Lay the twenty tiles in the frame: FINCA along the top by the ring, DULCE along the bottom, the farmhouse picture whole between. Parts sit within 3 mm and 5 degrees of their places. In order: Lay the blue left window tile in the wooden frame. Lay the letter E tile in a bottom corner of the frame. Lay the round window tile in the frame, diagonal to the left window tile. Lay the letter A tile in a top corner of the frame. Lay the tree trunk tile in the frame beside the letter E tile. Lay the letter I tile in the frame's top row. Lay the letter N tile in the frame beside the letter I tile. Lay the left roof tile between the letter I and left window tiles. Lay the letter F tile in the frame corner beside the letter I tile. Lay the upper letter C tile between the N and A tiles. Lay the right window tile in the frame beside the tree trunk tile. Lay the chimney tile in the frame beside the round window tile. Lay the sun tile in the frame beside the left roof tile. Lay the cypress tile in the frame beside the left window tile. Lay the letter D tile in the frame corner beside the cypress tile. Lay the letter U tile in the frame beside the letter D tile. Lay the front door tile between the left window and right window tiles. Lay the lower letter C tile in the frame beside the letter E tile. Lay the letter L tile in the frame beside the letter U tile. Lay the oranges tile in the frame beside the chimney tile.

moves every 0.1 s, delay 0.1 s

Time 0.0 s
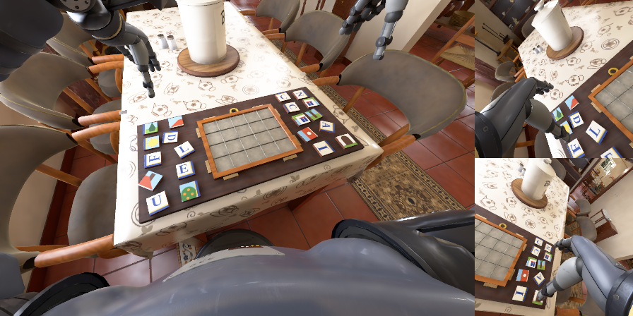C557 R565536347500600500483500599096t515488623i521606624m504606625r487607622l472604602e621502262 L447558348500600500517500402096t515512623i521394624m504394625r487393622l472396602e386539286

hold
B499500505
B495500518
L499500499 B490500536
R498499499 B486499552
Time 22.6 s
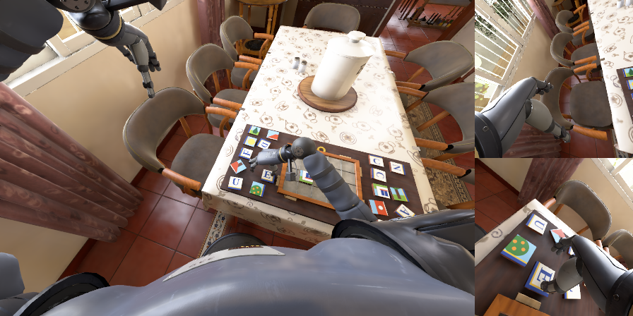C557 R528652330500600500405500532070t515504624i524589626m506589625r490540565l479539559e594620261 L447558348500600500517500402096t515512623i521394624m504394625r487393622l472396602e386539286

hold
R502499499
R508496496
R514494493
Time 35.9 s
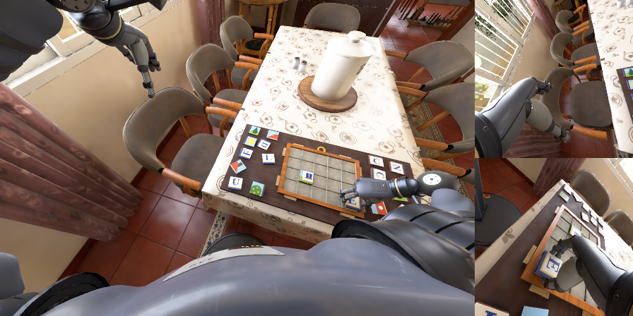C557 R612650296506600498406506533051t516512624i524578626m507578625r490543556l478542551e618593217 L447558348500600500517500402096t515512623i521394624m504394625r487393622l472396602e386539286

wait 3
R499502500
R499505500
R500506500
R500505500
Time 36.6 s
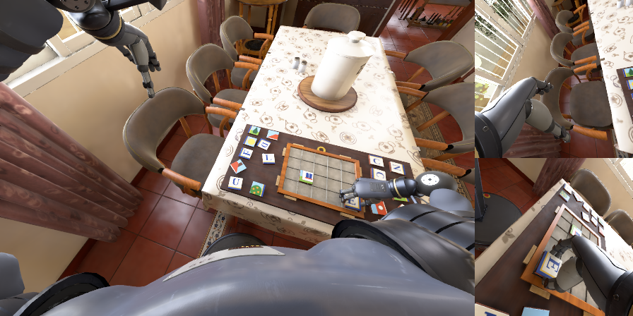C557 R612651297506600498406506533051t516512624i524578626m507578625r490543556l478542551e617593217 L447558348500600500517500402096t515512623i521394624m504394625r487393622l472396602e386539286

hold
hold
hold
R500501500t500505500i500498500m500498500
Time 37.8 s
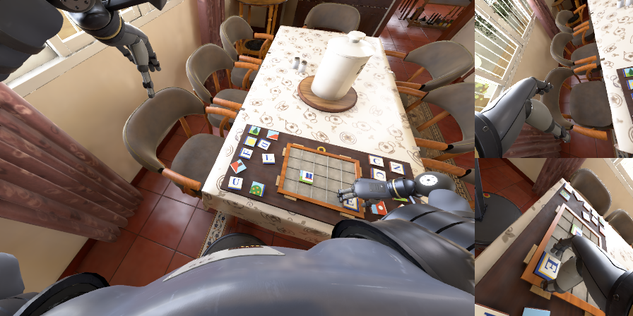C557 R612651297506600498406506533067t516505625i524587626m507587626r490542558l478541553e617593217 L447558348500600500517500402096t515512623i521394624m504394625r487393622l472396602e385539286

R519483497500496501500r500500503l501498503
R532488494500494502500r500500502
R541497493501493503500r500500502l500500502
R544507493501493503500r500500502
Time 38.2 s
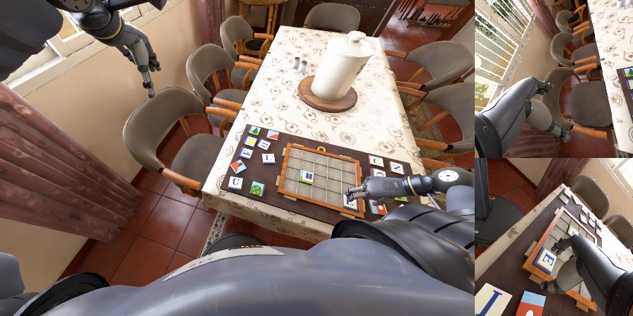C557 R620645295504600499404505528071t515504624i524589626m507590626r490540562l479538557e620590219 L447558348500600500517500402096t515512623i521394624m504394625r487393622l472396602e386539286

R542514494500493502500r500500502l500500501
R532516495500494501500r500500502l500500501
R521514497500496501500r500500502l500500501
R510509498
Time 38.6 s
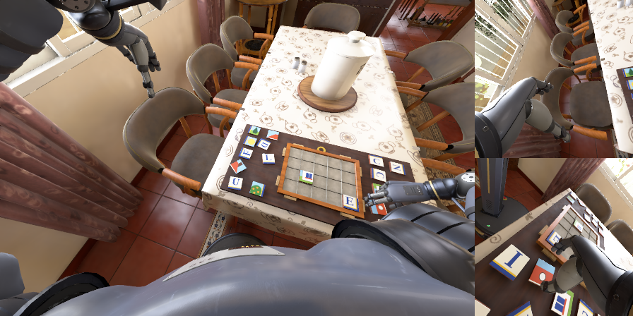C557 R636649293500600500402500518071t515504624i524589626m507590626r490540565l478538558e624588225 L447558348500600500517500402096t515512623i521394624m504394625r487393622l472396602e385539286

hold
R499501500l501501501
hold
R500500500
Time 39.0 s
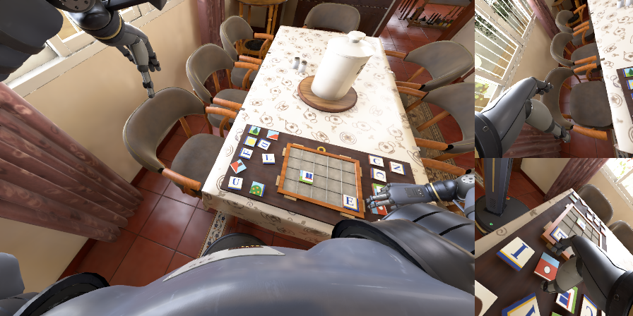C557 R639652292500600500401500517071t515504624i524590626m507590626r490540566l478539559e624589227 L447558348500600500517500402096t515512623i521394624m504394625r487393622l472396602e386539286

hold
Rt500504500i500497500m500496500
R500501500i500496500m500495500
R500502500t500504500
R500504500t500503500i500499500m500499499l500500499
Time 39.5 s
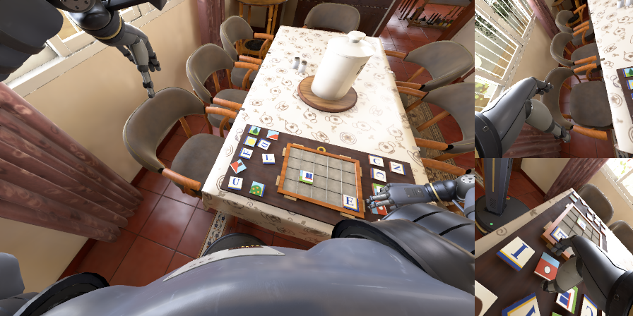C557 R639652292500600500401500517066t515507624i524587626m507587626r490540566l479539560e624589227 L447558348500600500517500402096t515512623i521394624m504394625r487393622l472396602e386539286

R500507500t500508500i499497500m500497499r500500498l500500498
R500508500t500501500i499500500m500499500r499500500l500499500
R500506500t500499500i500499500m499500500l500500501
R500503500r500500501l500500501
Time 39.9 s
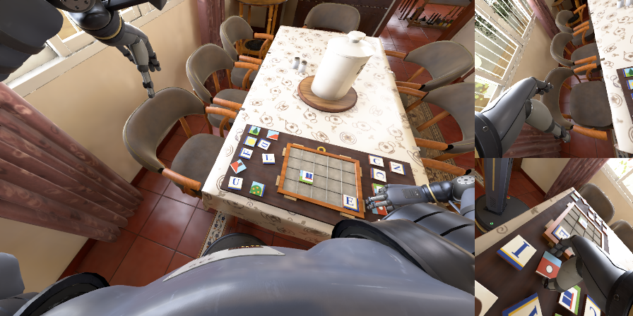C557 R639654292500600500401500517058t515512625i524585626m507584625r490540565l479539559e624589228 L447558348500600500517500402096t515512623i521394624m504394625r487393622l472396602e386539286

Rm500501500
Rt500499500
hold
Rt500504500i500497500m500496500
Ri500496500m500495500
Rt500504500i500496500m500495500
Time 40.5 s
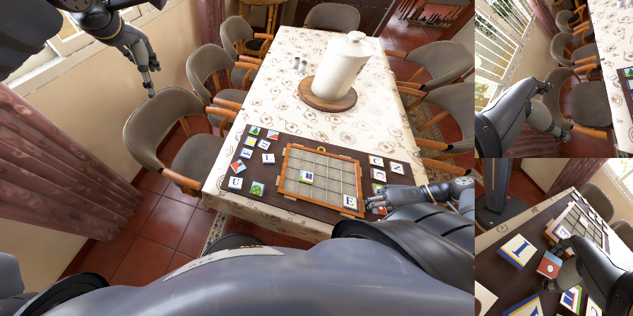C557 R639655292500600500401500517060t515509625i524584626m506584625r490540566l479539560e624590228 L447558348500600500517500402096t515512623i521394624m504394625r487393622l472396602e386539286

Rt500504500i500495500m500495500
Rt500499500i500495500m499500500
Ri500495500m500501500
Rt500504500i500499500m500498500
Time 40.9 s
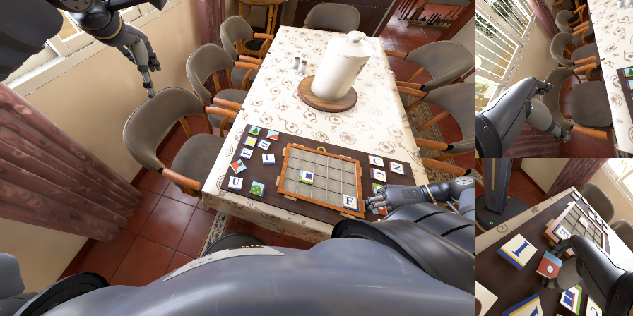C557 R639655292500600500401500517053t515511625i524579626m506580625r490540566l479539560e624590228 L447558348500600500517500402096t515512623i521394624m504394625r487393622l472396602e386539286

Rt501510499i500498499m500495499r500500497l500500498
Rt501512499l501500497
Rt501511499i499495499m500495499r500500497
Rr500500497l501501497
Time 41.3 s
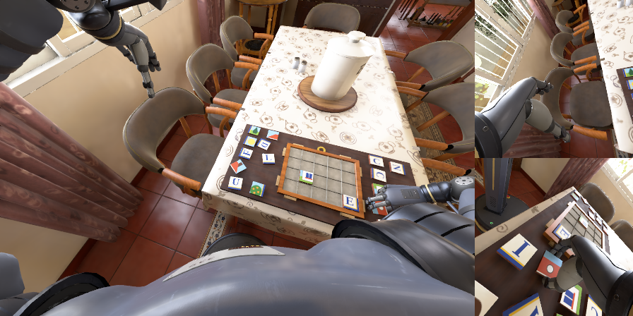C557 R639655292500600500401500517051t515513624i524580625m506579625r490540564l479539557e624590228 L447558348500600500517500402096t515512623i521394624m504394625r487393622l472396602e385539286

Rr500500497
Rl500500498
Rr500500497l500500498
R500494500
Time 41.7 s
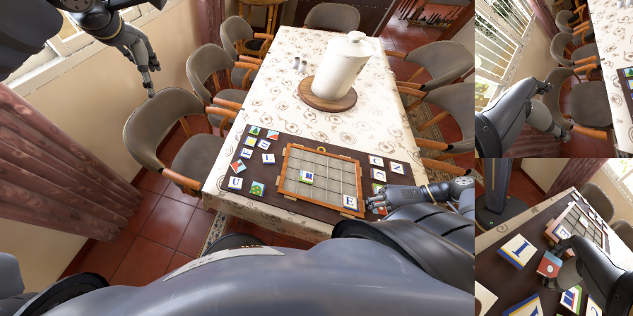C557 R639655292500600500401500517051t515513624i524579625m506579625r490540561l479540555e624590228 L447558348500600500517500402096t515512623i521394624m504394625r487393622l472396602e386539286

R499489501
R497488503500504500500t500510499r500501498l500501498
R493491506500510500500
R489492510500515500500e495503489
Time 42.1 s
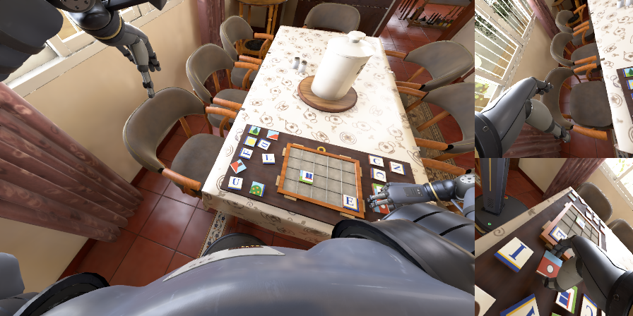C557 R638652293500600500402500521051t515513624i524579625m506579625r490540558l479541553e624589227 L447558348500600500517500402096t515512623i521394624m504394625r487393622l472396602e385539286

R486492513500518500500r499501499l500501499e493504488
R483492515500519500500e491507488
R481493516501519500500e490509489
R481493517501519500500r500501499e491508490
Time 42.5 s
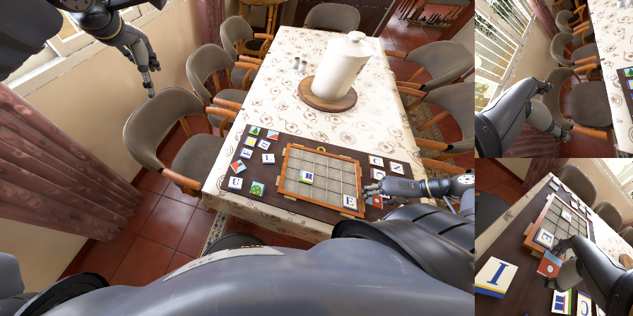C557 R632649299500600500411501545051t515513624i524579625m506579625r490541557l478542551e621591223 L447558348500600500517500402096t515512623i521394624m504394625r487393622l472396602e385539286

R481494517500520501500
R482495516500520501500
R481495517500519500500
R481496517500519500500
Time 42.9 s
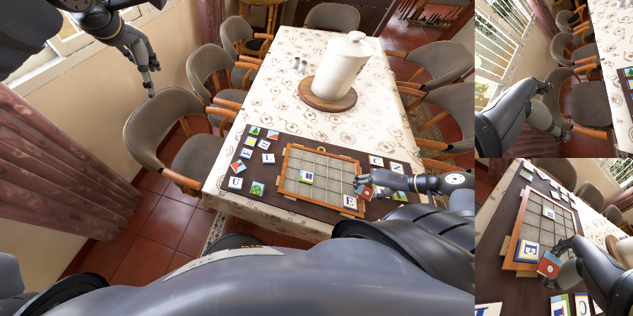C557 R624646306500600500428500569051t515513624i524579625m506579625r490542556l478542551e617595219 L447558348500600500517500402096t515512623i521394624m504394625r487393622l472396602e385539286

R481497517501519500500
R481498516501520500500
R481498517500520500500
R481499517500519500500
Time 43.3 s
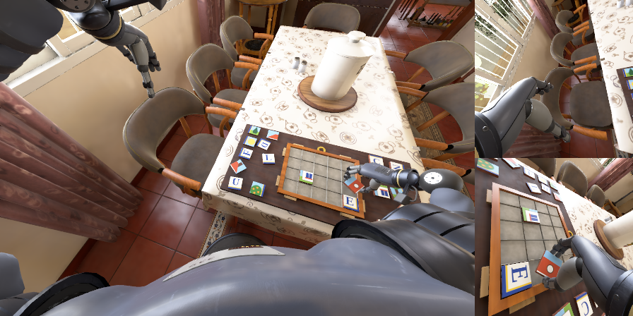C557 R616645313500600500450500587051t515513624i524579625m506579625r490542556l478542551e614598217 L447558348500600500517500402096t515512623i521394624m504394625r487393622l472396602e386539286

R482500517500519500500
R482501516500520500500
R481502517500520500500
R481503517500519500500
